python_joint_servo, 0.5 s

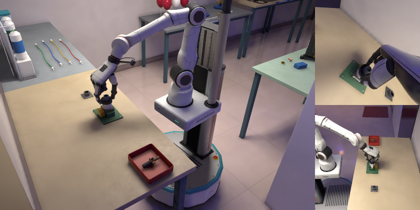R joints 22 -14 127 14 41 -48, 515 -102 105, 0 1 -100, 100 0 0, 31, tips 23 30 176, 22 103 178, 9 63 90, -14 59 81, -31 59 73. Torso joints 404. Base. Camera 1058 938 866, -54 -62 -57, -76 65 1
arm.servo_j([0.380, -0.250, 2.212, 0.236, 0.711, -0.834])
arm.gripper.move(0.031)
arm.move_thumb(0.023, 0.030, 0.176)
arm.move_index(0.022, 0.103, 0.178)
arm.move_middle(0.009, 0.063, 0.090)
arm.move_ring(-0.014, 0.059, 0.081)
arm.move_little(-0.031, 0.059, 0.073)
torso.move(0.404)
base.move(0.000, 0.000, 0.000)

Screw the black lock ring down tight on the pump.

arm.servo_j([0.254, -0.296, 2.254, -0.232, 0.627, -0.049])
arm.gripper.move(0.017)
arm.move_thumb(0.024, 0.060, 0.168)
arm.move_index(0.026, 0.070, 0.169)
arm.move_middle(0.009, 0.064, 0.089)
arm.move_ring(-0.015, 0.060, 0.080)
arm.move_little(-0.030, 0.059, 0.072)
